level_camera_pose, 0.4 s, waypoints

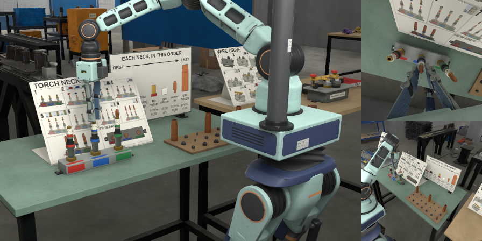R -290 408 1494, 0 100 0, 35 0 94, 20. Base. Camera 586, 0 28 96, 100 0 0
R427602624500600500535500594020 B500500500

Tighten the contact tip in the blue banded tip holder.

R427602624500600500536500593000
